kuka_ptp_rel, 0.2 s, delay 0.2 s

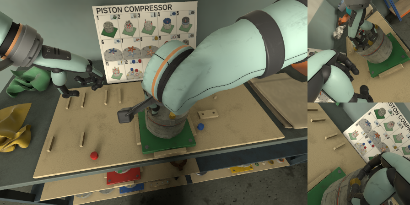R joints 133 49 -96 128 96 -79 122, 431 2 162, 0 0 -100, 96 27 0, 3, tips 15 27 90, 15 49 91, 5 37 53. L joints 90 84 -48 127 131 -77 26, 426 144 223, 0 0 -100, -44 90 0, 15, tips 14 -20 91, 14 -58 91, 5 -37 62. Torso joints 154. Base. Head -1 37. Camera 206 -1 459, 63 -1 -78, -2 -100 0

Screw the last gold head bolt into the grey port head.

R: PTP_REL {A1 -8.25, A2 6.29, A3 5.85, A4 1.01, A5 -5.91, A6 9.86, A7 -25.95}
R: GRIP(6.4)
R: SET_thumb({thumb_x -0.1, thumb_y -1.2, thumb_z 0.1})
R: SET_index({index_x -0.1, index_y 2.5, index_z -0.3})
L: PTP_REL {A1 0.06, A2 -0.04, A3 -0.02, A4 0.02, A5 -0.02, A6 -0.03, A7 0.09}
L: GRIP(14.8)
